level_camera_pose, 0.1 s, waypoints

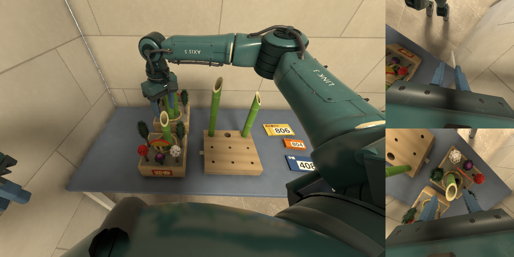R -104 329 415, -1 100 0, -65 0 -76, 59. L -349 293 91, 1 100 0, -93 1 -37, 24. Base. Head -22 46. Camera 637, 0 72 70, 100 0 0
R474582354499600500435500424059 L413573273501600500407501463024 B500500500 E500500

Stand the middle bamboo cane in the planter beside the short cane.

R491576356500600500417500445058 L412573273 E501500
